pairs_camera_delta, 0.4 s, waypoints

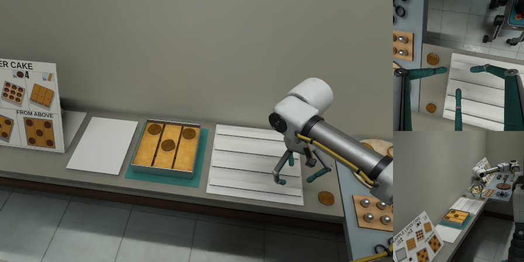R 283 131 847, 13 69 72, -86 -28 43, 65, tips 0 -39 191, 34 20 190, -34 20 190. Base. Camera 1610, -2 -64 -77

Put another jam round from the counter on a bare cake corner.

position x=+97 y=+36 z=-15 rotation rx=-0.2 ry=+5.9 rz=+6.2 grip=-1 index index_x=+0 index_y=+0 index_z=+0 middle middle_x=+0 middle_y=+0 middle_z=+0 | base forward=+0 left=+0 turn_left=+0.0
